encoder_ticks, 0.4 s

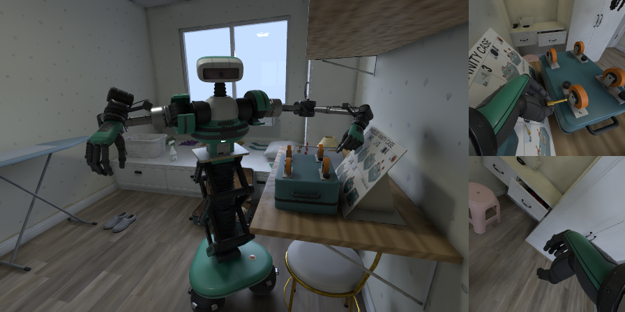R joints 133 98 -107 115 -114 87 -131, 423 -490 1116, 1 1 -100, 82 -57 0, 42, tips 15 18 125, 21 75 125, 4 76 125, -12 76 122, -28 78 109. L joints 60 82 -55 77 134 -83 -34, 429 410 1033, -34 -45 -82, -80 60 0, 2, tips 15 -34 124, 17 -57 125, 7 -45 63, -10 -43 56, -22 -42 51. Torso joints 288. Base. Camera 1138 -413 1336, -88 38 -30, 41 91 -4
3558,3167,827,3361,746,3033,559,42,15,18,125,21,75,125,4,76,125,-12,76,122,-28,78,109,2735,2981,1426,2929,3568,1107,1658,2,15,-34,124,17,-57,125,7,-45,63,-10,-43,56,-22,-42,51,288,0,0,2048

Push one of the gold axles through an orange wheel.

3558,3166,827,3360,746,3032,559,42,15,19,124,21,75,125,4,76,125,-12,76,122,-28,78,109,2716,3016,1420,2980,3593,1149,1677,0,18,-49,120,18,-43,120,7,-45,63,-10,-43,55,-22,-42,51,288,0,0,2048
